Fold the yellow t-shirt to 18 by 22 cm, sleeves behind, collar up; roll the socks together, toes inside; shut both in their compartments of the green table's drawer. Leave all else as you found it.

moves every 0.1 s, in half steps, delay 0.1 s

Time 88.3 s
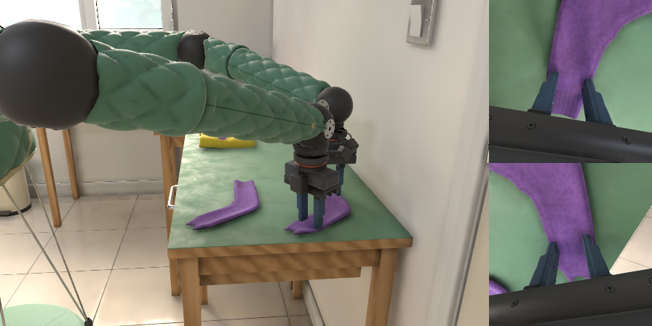C520 R537607450505600504562500422033e445513365 L553607487501600493400500492033e462527577

hold
L496500502500500500497
hold
hold
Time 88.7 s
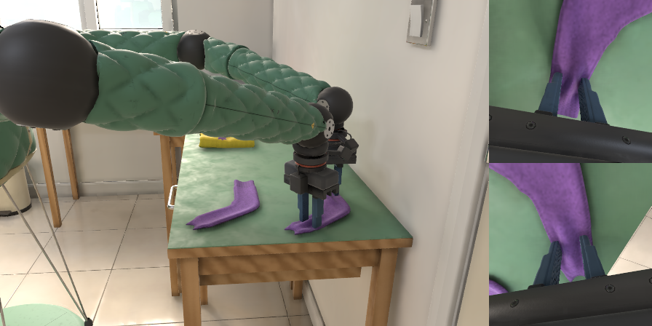C520 R537607450506600504562500422026e445513365 L553607487501600493400500492024e462527577

R497500501500500500493 L497500501500500500496
hold
L497500501500500500497
hold
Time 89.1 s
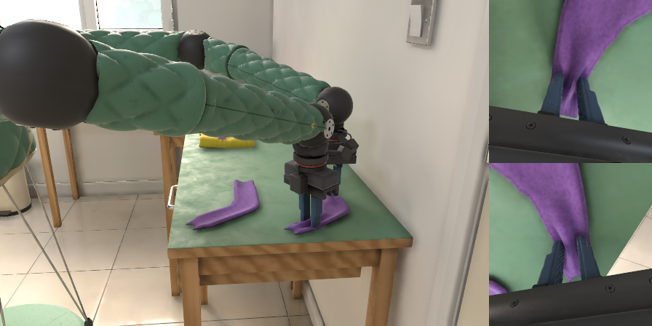C520 R537607450506600504562500422019e445513365 L553607487501600493400500492017e462527577

R498500503500500500493 L496500502500500500495
hold
R496500502500500500494 L497500501498500499494
R497500501500500500494 L497500501497500501494
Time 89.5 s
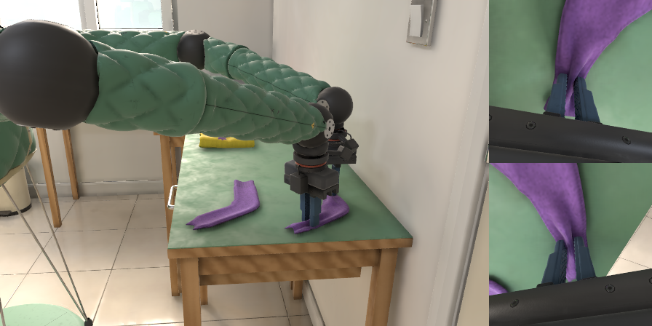C520 R537607450506600504562500422004e445513365 L553607487501600494400500492004e462527577

hold
L496500502500500500500
Le503508476
Re509504512
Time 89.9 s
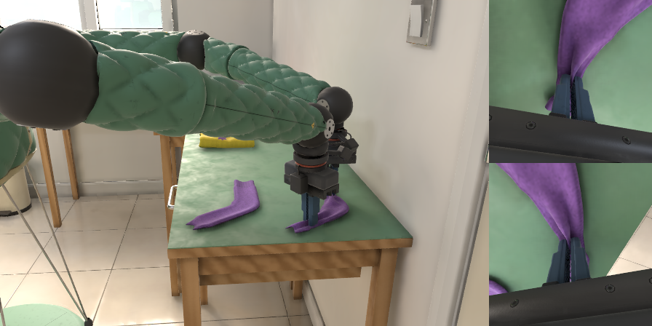C520 R537607450506600504562500422004e445513365 L553607487501600493400500492004e462527577

L497500501
hold
hold
hold
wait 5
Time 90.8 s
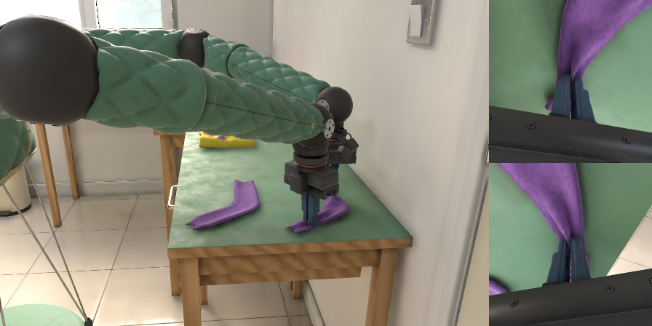C520 R537607450506600504562500422004e445512365 L553607487501600493400500492004e462526577

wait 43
R496490502 L495492501
R494482503 L494482503
R492472502 L492472502
R492464502 L492464502
R489462503 L489462503
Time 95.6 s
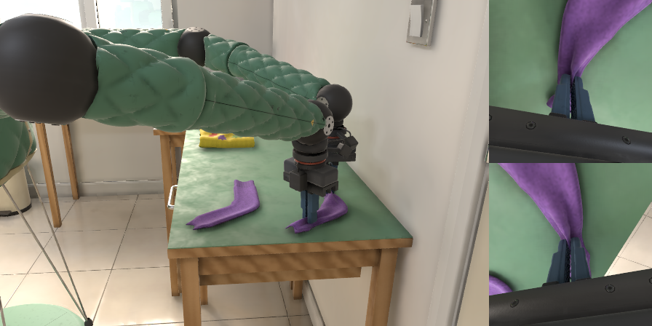C520 R536604451505600504562500422004e444511365 L553604487501600493400500492004e462524578

R486468504 L486466504
R482470503 L480470502
R475472504 L473472503
R462472505e494492494 L461472507
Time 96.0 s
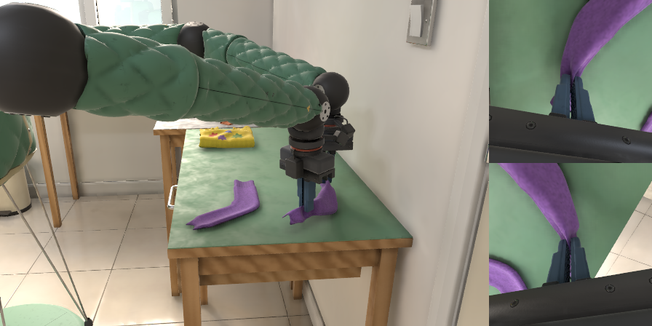C520 R533597451506600504562500422004e442508362 L549597487501600493400500492004e461520582

R449470507e490490489 L451472508
R442472508e488492486 L442472508e494484522
R436476506e486496485 L437476509
R435484508e488500486 L437482509
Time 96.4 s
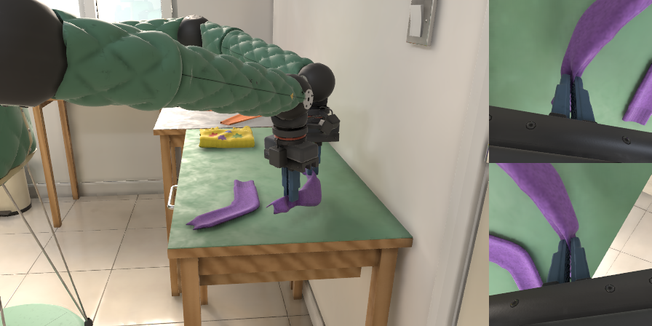C520 R523592452506600504562500422004e437505357 L539592488501600493400501492004e459514591

R435486508e488500486 L437488509
R437494509e489504487 L436492506
R430498508e488506486 L431498510
R427502510e488506486 L425502509
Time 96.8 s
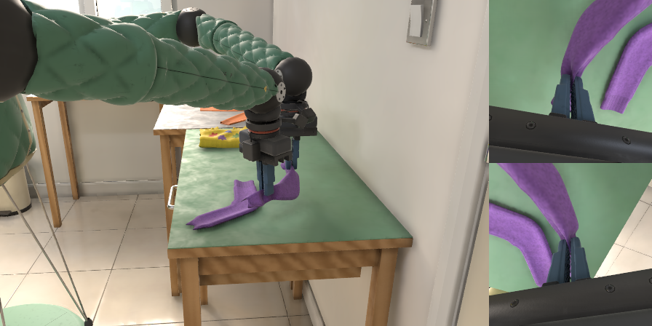C520 R510590453506600504562500422004e432504352 L526590489501600493400501492004e457511600

R422502510 L424504511
R422504510 L423504508
R429508509 L429508509
R445508507 L445508507
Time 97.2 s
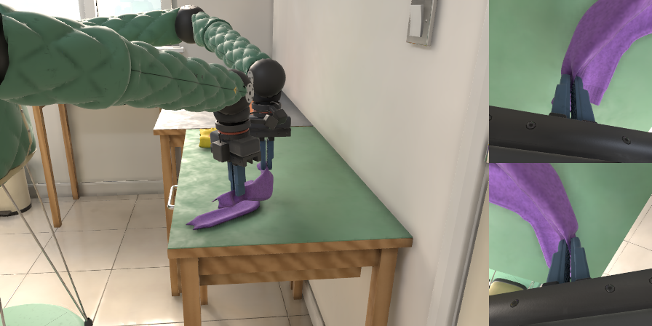C520 R496591455506600504562499422004e428504348 L513591491501600493400501492004e455510606

R457510505e499506497 L458510508
R474512505 L472512504
R484514504 L482516503
R489520503 L489522503
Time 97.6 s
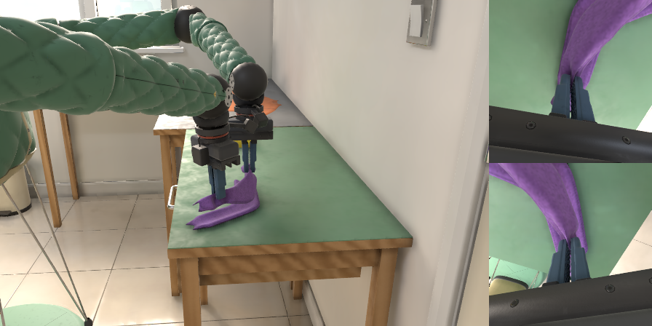C520 R487594456506600504562500422004e427505346 L503594492501600493400500492004e454511610

R490524501 L492524502e505520491
R492524502 L492524502e505520491
R492522502 L493522500e505520491
R494518503 L495518501e505522491
